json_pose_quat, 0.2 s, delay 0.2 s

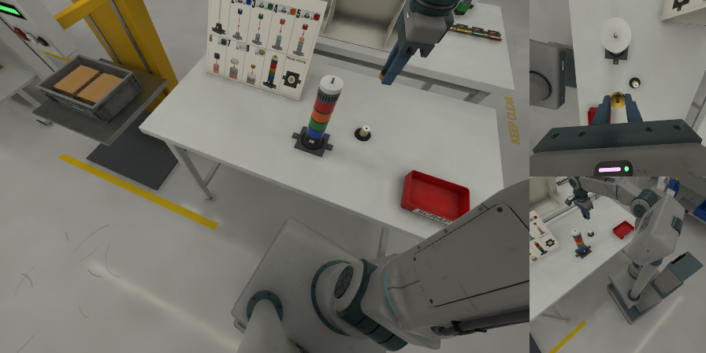R 461 178 1069, 0 1 -100, 95 32 0, 25. Base. Head 33 63. Camera -23 185 1363, 38 25 -89, 54 -84 0
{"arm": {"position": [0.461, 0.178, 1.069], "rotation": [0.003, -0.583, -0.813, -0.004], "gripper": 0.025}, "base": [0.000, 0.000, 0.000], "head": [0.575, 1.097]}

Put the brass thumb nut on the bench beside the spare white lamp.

{"arm": {"position": [0.473, 0.136, 1.037], "rotation": [0.004, -0.883, -0.470, -0.001], "gripper": 0.015}}
